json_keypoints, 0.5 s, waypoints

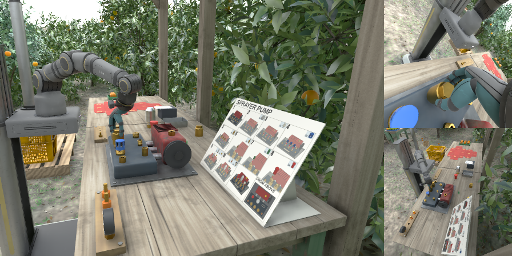R 336 -373 120, 4 -9 -100, -40 91 -10, 37, tips 13 14 104, 21 63 105, 6 64 105. Base. Camera 266 -1363 412, 35 90 -27, 94 -35 3
{"arm": {"points": [331.6, -361.9, 239.7, 347.7, -398.4, 123.0, 325.1, -346.7, 117.5], "thumb": [13.0, 14.3, 104.3], "index": [20.7, 63.3, 104.8], "middle": [5.6, 64.0, 104.8]}, "base": [0.0, 0.0, 0.000]}

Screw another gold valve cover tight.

{"arm": {"points": [342.8, -360.1, 239.7, 328.4, -390.1, 122.5, 345.8, -352.6, 118.2], "thumb": [14.9, 41.0, 96.2], "index": [18.3, 49.6, 101.9], "middle": [4.4, 50.2, 100.8]}, "base": [0.1, 0.1, 0.000]}
